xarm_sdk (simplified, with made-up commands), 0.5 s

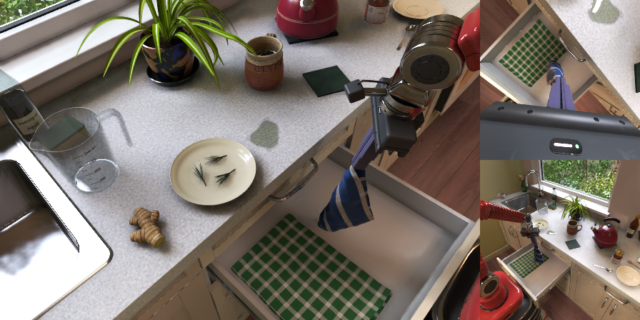R 458 78 327, 21 0 -98, 57 -82 12, 1. Camera 292 552 882, 48 -44 -76, -73 -68 -7
arm.set_servo_cartesian([457.9, 78.1, 327.4, 173.0, -9.9, 36.0])
arm.set_gripper_position(8)

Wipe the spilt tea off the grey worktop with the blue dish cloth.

arm.set_servo_cartesian([457.1, 92.4, 335.4, 181.5, -13.5, -6.8])
arm.set_gripper_position(0)
